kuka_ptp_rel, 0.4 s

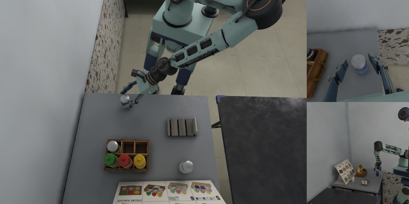R joints -64 68 -51 133 -8 -11 -84, 471 -71 99, 46 -54 -71, -76 -65 0, 71. Torso joints 409. Base. Camera 759 194 872, -39 -16 -91, -43 90 3

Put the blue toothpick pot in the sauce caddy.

GRIP(41.1)
